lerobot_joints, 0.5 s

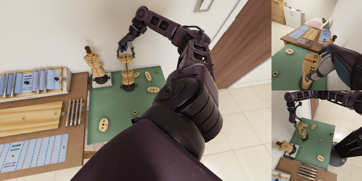R joints 37 71 -34 77 116 -81 -39, 431 -360 303, -29 31 -91, 73 68 0, 50, tips 14 -4 104, 13 80 105, 5 38 52, -8 36 47, -18 35 43. Torso joints 766. Base. Head -49 61. Camera 94 -54 730, 32 -37 -87, -76 -65 0
{"j1.pos": 37.2, "j2.pos": 71.2, "j3.pos": -33.6, "j4.pos": 77.3, "j5.pos": 116.5, "j6.pos": -80.6, "j7.pos": -39.4, "grip.pos": 62, "thumb_x.pos": 13.7, "thumb_y.pos": -3.8, "thumb_z.pos": 104.4, "index_x.pos": 12.9, "index_y.pos": 80.5, "index_z.pos": 105.5, "middle_x.pos": 5.5, "middle_y.pos": 37.8, "middle_z.pos": 52.4, "ring_x.pos": -8.4, "ring_y.pos": 35.8, "ring_z.pos": 46.6, "little_x.pos": -18.3, "little_y.pos": 34.7, "little_z.pos": 42.6, "t1.pos": 766.2, "forward.pos": 0.0, "left.pos": 0.0, "turn_left.pos": 0.0, "pan.pos": -49.2, "tilt.pos": 60.6}

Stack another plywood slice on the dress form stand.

{"j1.pos": 38.2, "j2.pos": 71.1, "j3.pos": -37.8, "j4.pos": 76.1, "j5.pos": 117.7, "j6.pos": -78.2, "j7.pos": -41.7, "grip.pos": 43, "thumb_x.pos": 12.7, "thumb_y.pos": 13.2, "thumb_z.pos": 105.4, "index_x.pos": 13.6, "index_y.pos": 64.0, "index_z.pos": 106.7, "middle_x.pos": 5.5, "middle_y.pos": 37.8, "middle_z.pos": 52.3, "ring_x.pos": -8.5, "ring_y.pos": 36.0, "ring_z.pos": 46.3, "little_x.pos": -17.8, "little_y.pos": 34.2, "little_z.pos": 43.0, "t1.pos": 766.7, "forward.pos": -0.2, "left.pos": -0.1, "turn_left.pos": 0.0, "pan.pos": -49.1, "tilt.pos": 60.6}
